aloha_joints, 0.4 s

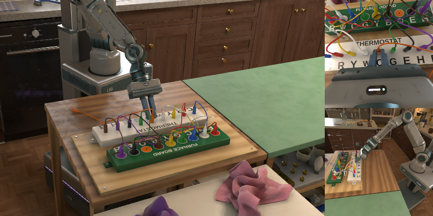R joints -113 -39 -125 106 -82 25 61, 633 -264 60, 60 -22 -76, -34 -94 0, 11. Torso joints 413. Base. Camera 1477 -1138 770, -59 65 -49, 72 69 5
[-1.980, -0.689, -2.174, 1.853, -1.436, 0.437, 1.065, 0.10, 0.413, 0.000, 0.000, 0.000]

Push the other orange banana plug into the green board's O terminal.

[-1.967, -0.678, -2.163, 1.863, -1.423, 0.437, 1.057, 0.20, 0.413, 0.000, 0.000, 0.000]
